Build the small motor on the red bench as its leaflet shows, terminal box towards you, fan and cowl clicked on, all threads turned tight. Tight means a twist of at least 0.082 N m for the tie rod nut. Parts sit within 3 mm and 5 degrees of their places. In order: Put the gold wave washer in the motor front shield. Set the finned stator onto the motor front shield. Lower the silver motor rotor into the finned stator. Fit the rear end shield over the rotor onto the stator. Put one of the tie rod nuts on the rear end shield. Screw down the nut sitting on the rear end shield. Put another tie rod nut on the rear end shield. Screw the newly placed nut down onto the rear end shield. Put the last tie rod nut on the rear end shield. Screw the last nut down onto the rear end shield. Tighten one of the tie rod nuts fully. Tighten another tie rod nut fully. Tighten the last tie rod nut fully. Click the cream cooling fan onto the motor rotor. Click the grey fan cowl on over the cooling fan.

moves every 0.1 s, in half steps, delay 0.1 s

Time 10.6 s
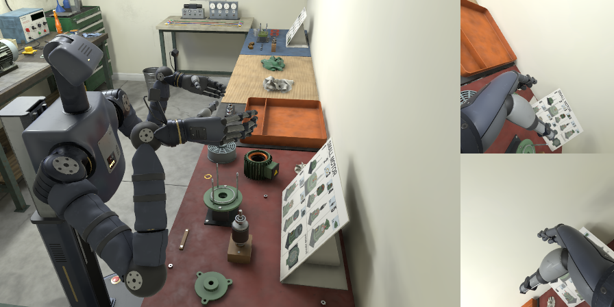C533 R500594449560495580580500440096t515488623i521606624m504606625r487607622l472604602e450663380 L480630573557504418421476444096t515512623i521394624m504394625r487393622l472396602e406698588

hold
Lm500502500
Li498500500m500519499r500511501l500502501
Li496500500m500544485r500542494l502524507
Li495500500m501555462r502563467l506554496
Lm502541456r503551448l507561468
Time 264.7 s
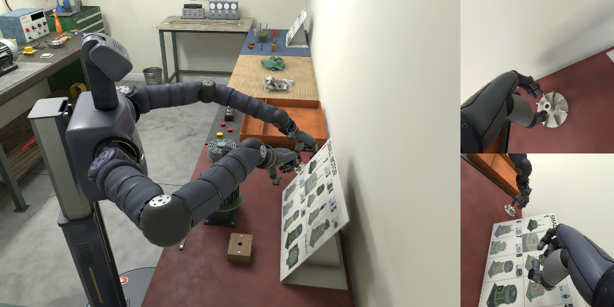C533 R538657464534594508549475584010t517529606i518564608m507543574r490541566l478539560e468613372 L577704558505600500401505488032t515477625i524430625m506430625r490459566l479461560e475636581

L500534500
L500526502
L500520502
L500512502
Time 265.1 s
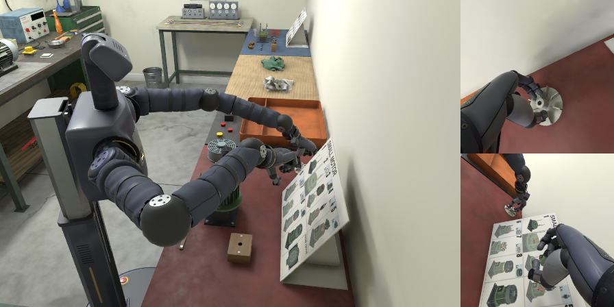C533 R538657464534594508549475584010t517529606i518564608m507543574r490541566l478539560e468613372 L577711557500600500401500488032t515477625i524430625m506430625r490459566l479461560e477642574

hold
hold
hold
Lt500494500i500504500m500505500
hold
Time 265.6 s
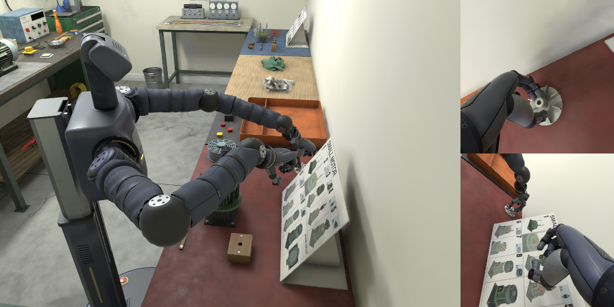C533 R537657464534594508549475584010t517529606i518564608m507543574r490541566l478539560e468613372 L577711557500600500401500488032t515476624i524430625m506430625r490459566l479461560e477643574

Lt500494500i500504500m500505500
Lt500493499i500504500m500505500
Li500504500m501500500
Lt500493499i500505500
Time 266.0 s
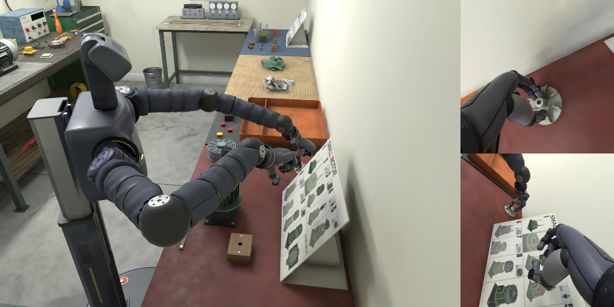C533 R537657464534594508549475584010t517529606i518564608m507543574r490541566l478539560e468613372 L577711557500600500401500488023t515473625i524435625m506435626r490459566l479461560e477643574

Lt500496500i500505500m500498500
Lt501500500i499500500m500501500
Lt501490497i499504498m499507498r500500499l500500499
Lt503480493i498509497m499511496r500500497l500500497
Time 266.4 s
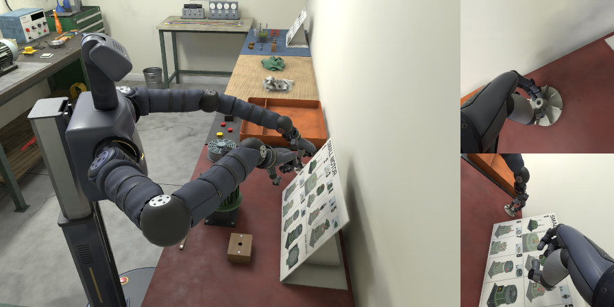C533 R538657464534594508549475584010t517529606i518564608m507543574r490541566l478539560e468613372 L577712558500600500401500488018t515469624i524437626m507435625r490459566l479461560e477643574

Lt503474489i498514495m499513494l501500497
Lt502479492i498512496m500509496r500500497
L500498500t502484494i498511496m500508497r500500497l501499498
Ll500500498
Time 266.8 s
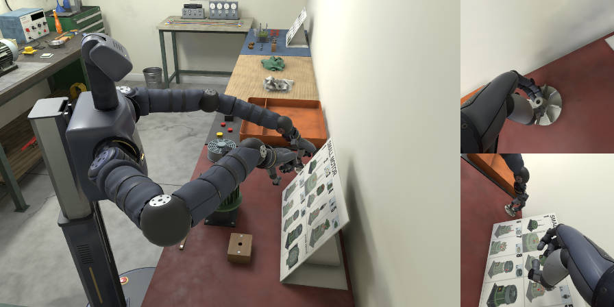C533 R538657464534594508549475584010t517529606i518564608m507543574r490541566l478539560e468613372 L577712558500600500401500488013t515466623i524438625m506438624r490459562l479461557e477643574

Lr500500497l500500498
Li498510497l500500498
Lr500499497l500499498
L498488500
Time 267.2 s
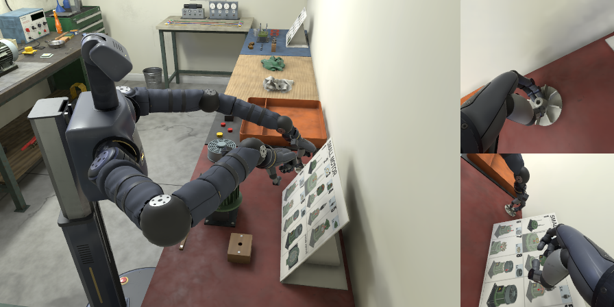C533 R538657464534594508549475584010t517529606i518564608m507543574r490541566l478539560e468613372 L577712558500600500401500488014t515467623i524438625m506438624r490460559l479460554e477643574

L498468500l500499498
L493444497t501483494m500507497r499499498
L484424489e490442533
L471412480
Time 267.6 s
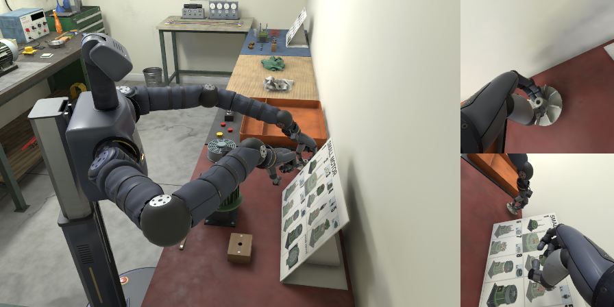C533 R538657464534594508549475584010t517529606i518564608m507543574r490541566l478539560e468614372 L576701556501600500401501488014t514467623i524438625m506438624r490458556l478459552e476635578

L459406472t502482494i498511496m500508497r500499499l500499499
L449406466
L444408461t502479493i498512496m500509497e476430530
L439414458t503476491i498513496m499511496
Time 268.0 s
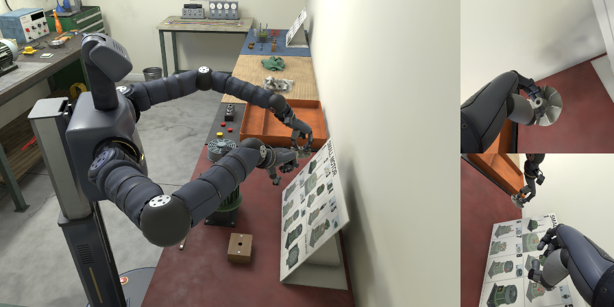C533 R538657464534594508549475584010t517529606i518564608m507543574r490541566l478539560e468614372 L567683551501600500401501488014t514467623i523438625m506438625r490457556l478458551e472624585

L437418456t503475490i498514495m499511495
L434422453
L430430450e475448512
L425440447e477448506
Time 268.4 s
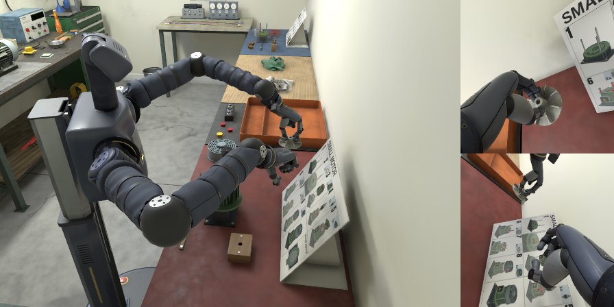C533 R538657464534594508549475584010t517529606i518564608m507543574r490541566l478539560e468614372 L553666541501600500401501488013t514466623i524438625m505438625r490457556l478458551e467612590

L419448442e479454502
L416458439e482460499
L414468437e485464495
L410480436e490466490
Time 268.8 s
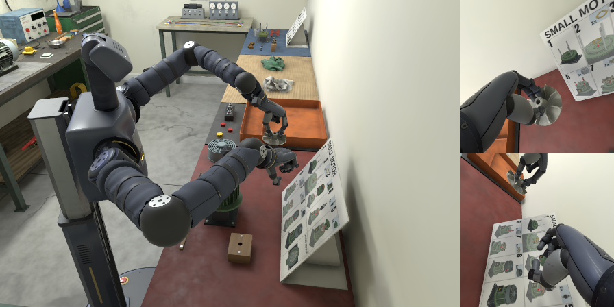C533 R538657464534594508549475584010t517529606i518564608m507543574r490541566l478539560e468614372 L536656529501600500401501488013t514466624i524438625m505438625r490457556l478458551e462601591

L409488434e495470483
L407496433e498472477
L407502433e502474470
L409504434500500500500e505474462
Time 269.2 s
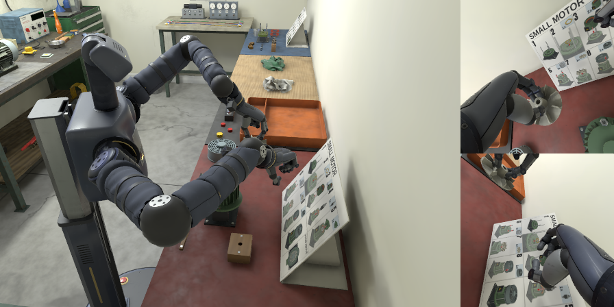C533 R538657464534594508549475584010t517529606i518564608m507543574r490541566l478539560e468614372 L516654515501600500401501488013t514466624i524438625m505438625r490457556l478458551e460595588

L410508436e509474455
L415512441e511476451
L425516447e511482451
L441516458
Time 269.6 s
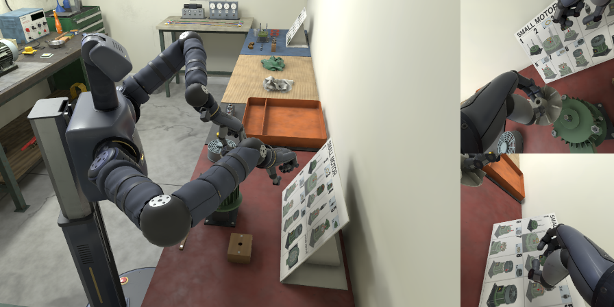C533 R538657464534594508549475584010t517529606i518564608m507543574r490541566l478539560e468614372 L497656502501600500401501488013t514466624i524438625m505438625r490457556l478458551e462589579

L461516472t502479492i498513495m500510496
L477512483t502482494i498512496m500508497
Lt502484494i498511496m501507497
hold
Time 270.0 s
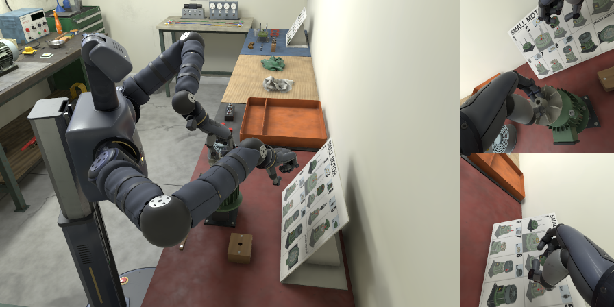C533 R538657464534594508549475584010t517529606i518564608m507543574r490541566l478539560e468614372 L490659496501600500401501488013t514467624i524438625m505438625r490457556l478458551e464588571

hold
hold
hold
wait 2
Re502492500 L504506499e507496495
